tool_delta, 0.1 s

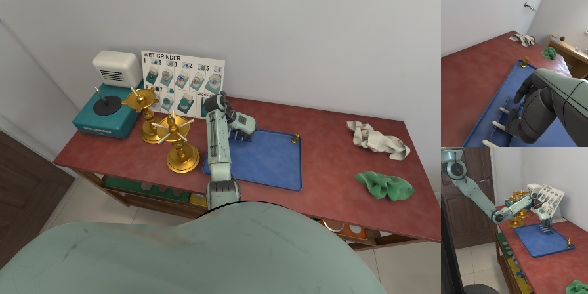R 115 739 574, 4 98 21, 98 0 -19, 6, tips 22 38 129, 24 74 131, 8 53 89, -13 48 79. Base. Head 28 57. Camera 784, 0 84 55, 100 0 0

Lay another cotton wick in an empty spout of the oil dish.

R500501502500500501499t500500500i500499500m500500500r500500500 B500500500
